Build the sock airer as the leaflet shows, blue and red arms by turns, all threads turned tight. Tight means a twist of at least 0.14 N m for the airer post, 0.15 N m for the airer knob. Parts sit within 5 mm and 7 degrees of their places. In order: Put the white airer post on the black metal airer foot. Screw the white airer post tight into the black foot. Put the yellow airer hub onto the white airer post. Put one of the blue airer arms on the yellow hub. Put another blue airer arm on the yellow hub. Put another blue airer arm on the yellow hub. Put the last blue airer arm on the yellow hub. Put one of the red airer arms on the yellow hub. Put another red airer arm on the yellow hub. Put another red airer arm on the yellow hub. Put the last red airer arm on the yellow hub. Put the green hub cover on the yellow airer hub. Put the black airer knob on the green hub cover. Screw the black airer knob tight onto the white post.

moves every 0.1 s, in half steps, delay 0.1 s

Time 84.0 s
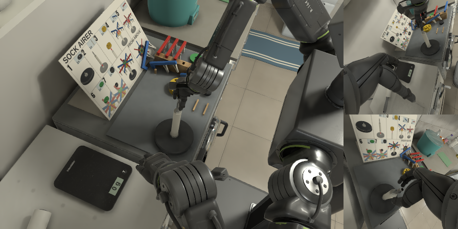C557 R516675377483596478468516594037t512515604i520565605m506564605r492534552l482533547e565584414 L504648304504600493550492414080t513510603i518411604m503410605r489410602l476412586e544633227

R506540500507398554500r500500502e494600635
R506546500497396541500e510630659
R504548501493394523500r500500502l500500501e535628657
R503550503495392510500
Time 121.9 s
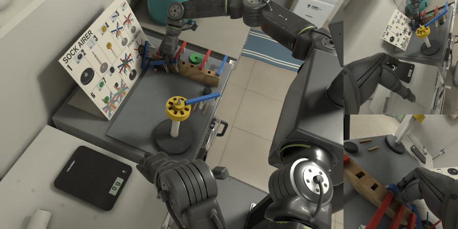C557 R512713458501600500467501406008t512525606i520545606m505545605r492534555l482533549e583647460 L504648304504600492550492414080t513510603i518411604m503410605r489410602l476412586e544633227

R501486497i499494497l500500498
R503464497r500500498l500500498
R504430499e510460511
R505404496t501517495m498492496r500500498l500500498
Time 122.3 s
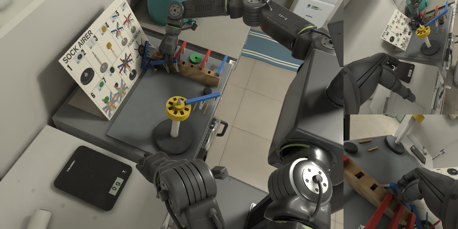C557 R511711458501600500467500405007t513527605i521546605m506546605r492534552l482533546e584645461 L503648304504600492550491414080t513510603i518411604m503410605r489410602l476412586e544633227

R508378485501502502500
R512366465503506503500r500500498l500501498
R517372429505512503500
R522386394508518504500i498492497r500501498e561436518
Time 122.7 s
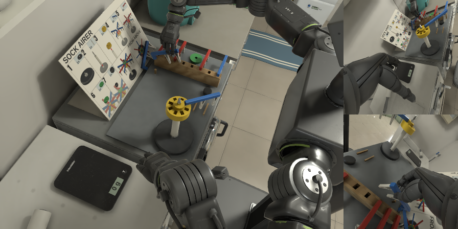C557 R512692455500600501466501406007t512527605i521547605m505546605r492534550l482534544e591634465 L504648304504600492550491414080t513510603i518411604m503410605r489410602l476412586e544633227

R526404367510524505500e557438513
R527416352511528507500e542438505
R527426346511530507500e525440498
R524430343511532507500r500501499l500501499e505434490
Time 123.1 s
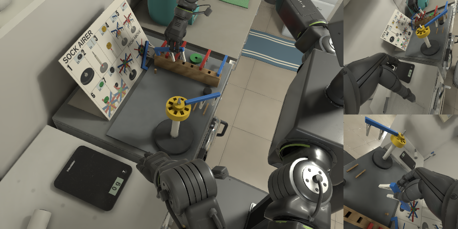C557 R516676434498600508453506412007t512527605i521546605m505546605r492535548l482534544e599624467 L504648304504600492550491414080t513510603i518411604m503410605r489410602l476412586e544633227

R524434341513534506500
R523436339515536506500
R523440339515536506500
R520442338516538503500e426394429
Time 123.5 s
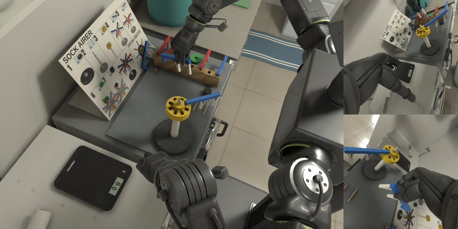C557 R520665409497598518437512423007t512527605i521546605m505546605r492535547l482535543e594611462 L504648304504600492550491414080t513510603i518411604m503410605r489410602l476412586e544633227

R518446338516538503500e414386406
R516450337515538501500e408384381
R516456337513536502500e410392361
R515464339513534502500e417408348
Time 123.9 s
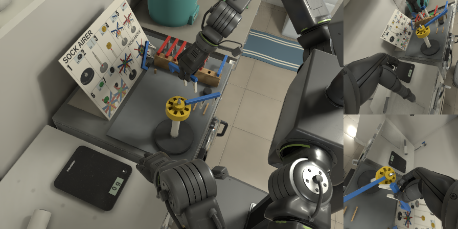C557 R524656383500596528422517440007t512527605i521546605m505546605r492535547l482535543e580592444 L504648304504600492550491414080t513510603i518411604m503410605r489410602l476412586e544633227

R512476351511528501500e427428349
R511490368509524501500e439450360
R509508392506518500500e451472382
R508522415504514501500e459488400
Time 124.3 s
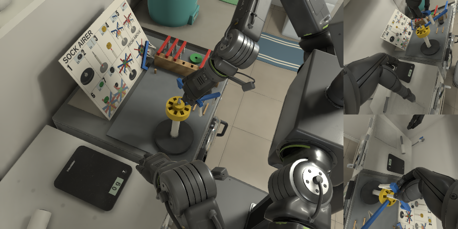C557 R526653359505594534413521454007t512527605i521546605m505546605r492535547l482535543e570582420 L504648304504600492550491414080t513510603i518411604m503410605r489410602l476412586e544633227

R505540437504512499500e462502418
R503554457504510501500e457520440
R504564473e451538466
R504562486500504500500e451550486
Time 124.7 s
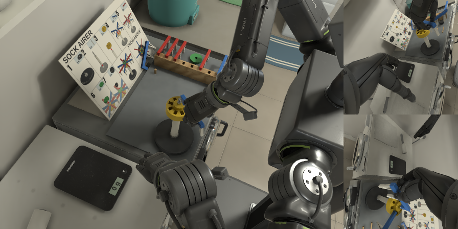C557 R526659349508593537411523461007t512527605i521546605m505546605r492535547l482535543e563584409 L504648304504600492550491414080t513510603i518411604m503410605r489410602l476412586e543633227

R504544494e466540499
Re481524500
hold
hold
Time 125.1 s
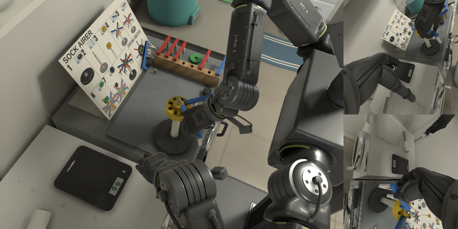C557 R526667348508593536410523462007t512527605i521546605m505546605r492535547l482535543e559589409 L503648304504600492550491414080t513510603i518411604m503410605r489410602l476412586e543633227

hold
hold
Rt501517495i497491497m500493497r499501499l501499501
hold
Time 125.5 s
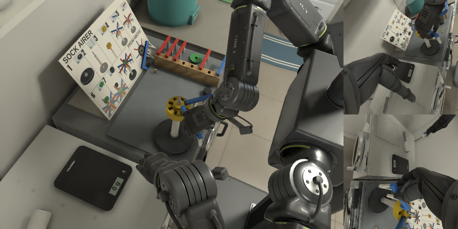C557 R526667347508593536410523462007t512527605i520546605m505546605r492536547l482535543e559589409 L504648304504600492550492414080t513510603i518411604m503410605r489410602l476412586e543633227

hold
Rl501499501
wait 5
R499506503509502501500e486514490
R497512503515504501500e478524484
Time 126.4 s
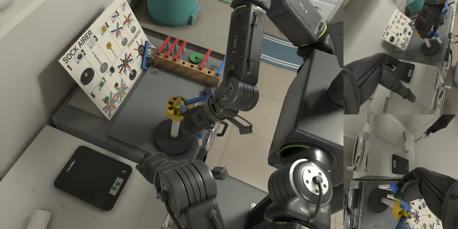C557 R526667348508593536410523462007t512527605i519546606m506547606r491536547l483533544e559589408 L504648304504600492550492414080t513510603i518411604m503410605r489410602l476412586e543633227

R497516503e472532486
R500514500e477530495
R503512501e482528502
R503508501e485526505
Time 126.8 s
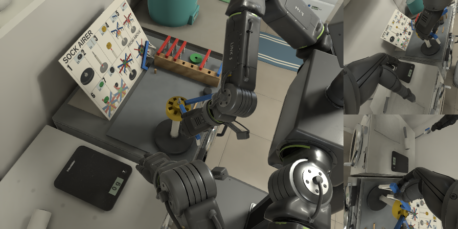C557 R525669348508590542409525465007t512527605i519546606m506547606r491536547l483533544e555594407 L504648304504600492550492414080t513510603i518411604m503410605r489410602l476412586e543633227

Re489520504
R499502503
R496502501
R496502501501500502500
